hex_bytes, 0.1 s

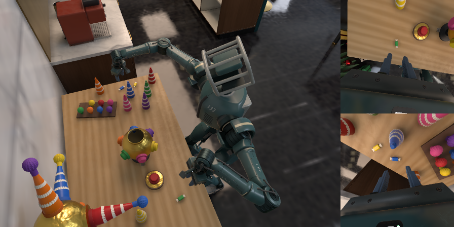R -356 1164 1154, -10 98 15, -41 10 -91, 46. L 80 1067 393, -24 97 -6, -30 -1 95, 29. Base. Camera 1334, -1 81 59, 100 1 0

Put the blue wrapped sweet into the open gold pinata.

7A87A28EF7E186E91C948800800800800800800BC2800800800
